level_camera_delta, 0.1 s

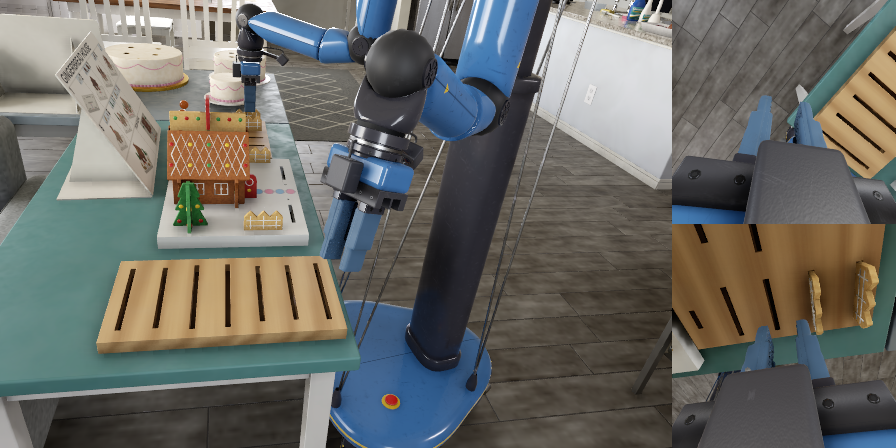R -198 442 1371, 0 100 -2, -19 2 98, 26. L 39 332 500, -19 94 -28, -63 10 77, 26. Base. Camera 549, 5 50 86, 100 -9 0

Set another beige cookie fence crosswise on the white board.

R494512533502500500500 L500500500 B500500500
